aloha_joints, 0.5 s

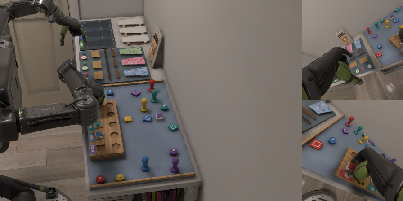R joints 85 -7 -94 99 -131 98 -75, 397 138 854, 0 -1 -100, 100 -2 0, 16, tips 15 24 124, 15 67 126, 7 45 62, -10 42 56, -22 42 51. L joints 84 101 -52 134 89 -84 41, 327 382 1031, 1 0 -100, -99 -12 -1, 62, tips 15 6 124, 15 -98 125, 6 -44 75, -10 -40 67, -21 -39 60. Torso joints 334. Base. Camera 368 -1354 2046, 14 77 -62, 98 -17 1
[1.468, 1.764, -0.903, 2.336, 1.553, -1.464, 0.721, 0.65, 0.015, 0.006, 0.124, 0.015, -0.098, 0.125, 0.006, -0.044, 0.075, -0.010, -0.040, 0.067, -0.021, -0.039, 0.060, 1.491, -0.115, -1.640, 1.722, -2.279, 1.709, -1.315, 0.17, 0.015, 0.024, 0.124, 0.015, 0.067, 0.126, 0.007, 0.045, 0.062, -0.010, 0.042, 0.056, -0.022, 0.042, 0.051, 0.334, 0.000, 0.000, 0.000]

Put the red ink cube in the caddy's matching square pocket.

[1.418, 1.530, -0.910, 2.299, 1.454, -1.421, 0.631, 0.33, 0.015, -0.012, 0.124, 0.015, -0.080, 0.125, 0.006, -0.044, 0.075, -0.010, -0.040, 0.067, -0.021, -0.039, 0.060, 1.513, -0.087, -1.618, 1.754, -2.254, 1.724, -1.323, 0.30, 0.014, 0.016, 0.125, 0.015, 0.077, 0.126, 0.007, 0.043, 0.070, -0.010, 0.041, 0.060, -0.022, 0.040, 0.055, 0.334, 0.000, 0.000, 0.000]
